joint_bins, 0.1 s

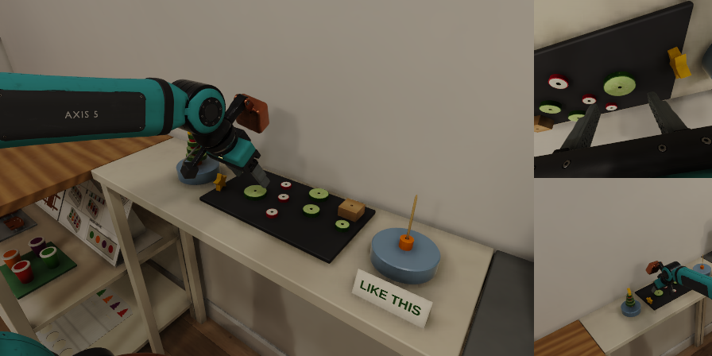R joints 13 -28 132 0 43 0, 480 -94 63, 54 -12 -83, 22 97 0, 70. Camera -76 -454 429, 76 43 -49, 48 -87 -3

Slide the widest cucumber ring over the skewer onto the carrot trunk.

128 128 128 128 128 128 161
